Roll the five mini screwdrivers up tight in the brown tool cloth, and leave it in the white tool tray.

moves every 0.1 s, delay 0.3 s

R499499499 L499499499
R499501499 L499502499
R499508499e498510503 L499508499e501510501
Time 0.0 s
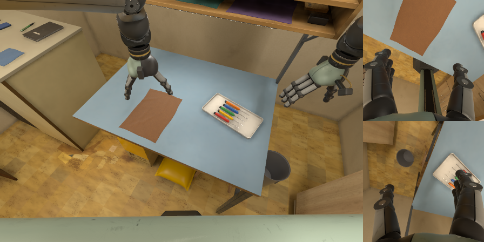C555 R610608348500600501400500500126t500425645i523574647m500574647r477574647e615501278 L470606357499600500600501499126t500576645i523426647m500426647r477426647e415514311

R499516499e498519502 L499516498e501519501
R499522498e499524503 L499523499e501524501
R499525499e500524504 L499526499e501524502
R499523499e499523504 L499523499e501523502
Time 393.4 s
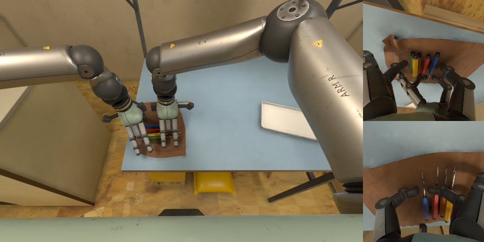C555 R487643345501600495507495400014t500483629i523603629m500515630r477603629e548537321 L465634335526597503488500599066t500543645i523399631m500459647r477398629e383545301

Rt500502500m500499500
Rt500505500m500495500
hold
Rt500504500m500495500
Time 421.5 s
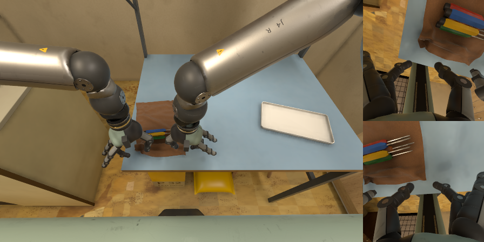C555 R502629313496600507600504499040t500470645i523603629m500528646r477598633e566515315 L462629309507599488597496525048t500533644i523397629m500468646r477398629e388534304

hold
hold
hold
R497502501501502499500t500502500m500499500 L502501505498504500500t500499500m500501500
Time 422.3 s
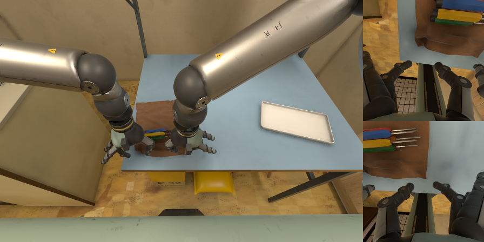C555 R501630312496600508599503511039t500471645i523603629m500527646r477598633e564515315 L462630308504599487600497509047t500533644i523397629m500468646r477398629e392531306

R495508500501502500500t500501500i500499500m500499500r500505496 L503507510497508500500t500496500m500504500
R497508500501501500500t500501500i500501500 L503507506498505500500t500494499i500502501m500509498r500501501
R498508499t500499501r500503498 L502508503500502500500t500500501i500501500m500500501r500499500
R499507499i500501500r500503497 L502508500t500500501i500499500m500500501
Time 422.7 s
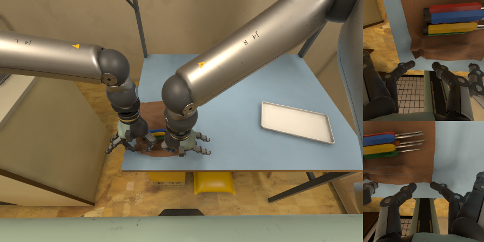C555 R497633313498599512600502507025t500477644i523601630m500520646r477598633e558517316 L463634314500598480600498494035t500527644i523397629m500475646r477398629e398533310

R500506499 L501508499t500491498i500501502m500512497r500503503
R501505499 L501507499t500499500i500499499m500501500r500501501
R501505499 L501506499m500499500r500499499
Lt500503501i500499499r500498498
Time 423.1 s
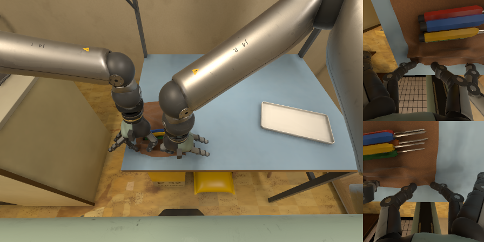C555 R496637313498599512600501506028t500477645i523603629m500522646r477601631e555520317 L464637316500598479600498491030t500525645i523399630m500478646r477396628e400535312

Lr500499499
Lr500499499
Lm500498501r500498498
R501500499
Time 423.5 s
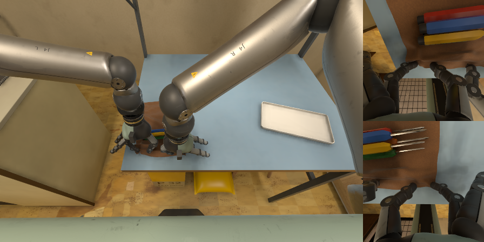C555 R496639313498599512600501507028t500476645i523602629m500522646r477602629e555522318 L464640316500598479600498491026t500523645i523397629m500479646r477399630e401536312

L500501499
R501501499 L500502499
R501502499 L501502499
R500502500 L501502499
R500502500
hold
